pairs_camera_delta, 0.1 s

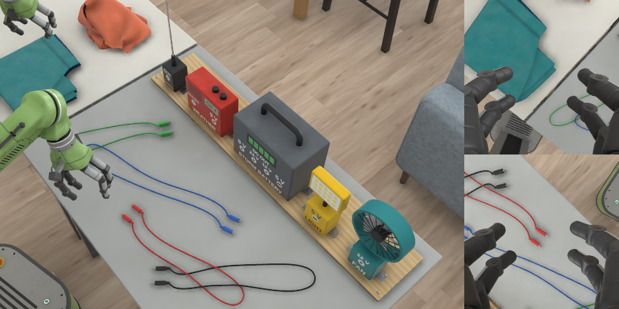R -349 86 1307, 22 73 64, -96 6 26, 71, tips 18 -47 147, 18 39 147, -18 39 147, -18 -39 147. L -558 -360 1509, 5 34 94, 98 14 -10, 71, tips 18 47 147, 18 -40 147, -18 -40 147, -18 40 147. Base. Camera 1331, 0 -57 -82

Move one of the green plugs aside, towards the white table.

R: position x=+15 y=-5 z=+4 rotation rx=-4.5 ry=-1.6 rz=-7.4 grip=-19 thumb thumb_x=+0 thumb_y=+9 thumb_z=+0 index index_x=+0 index_y=-12 index_z=+0 middle middle_x=+0 middle_y=-12 middle_z=+0 ring ring_x=+0 ring_y=+12 ring_z=+0 | L: position x=-4 y=-4 z=+0 rotation rx=+0.4 ry=-0.5 rz=-0.1 grip=-19 thumb thumb_x=+0 thumb_y=-9 thumb_z=+0 index index_x=+0 index_y=+12 index_z=+0 middle middle_x=+0 middle_y=+12 middle_z=+0 ring ring_x=+0 ring_y=-12 ring_z=+0 | base forward=+0 left=+0 turn_left=+0.0
